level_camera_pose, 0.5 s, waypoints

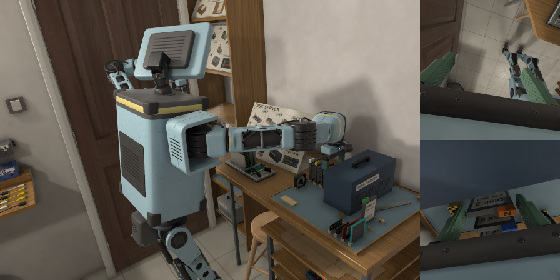R 455 689 1179, 1 100 0, -86 0 -51, 83. L -216 442 1670, 0 100 0, 58 0 -82, 110. Base. Camera 791, -4 39 92, 99 12 0
R614672545501600500414500449083 L446611668500600500558500418110 B500500500

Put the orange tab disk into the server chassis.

R614672545500600500414500449060
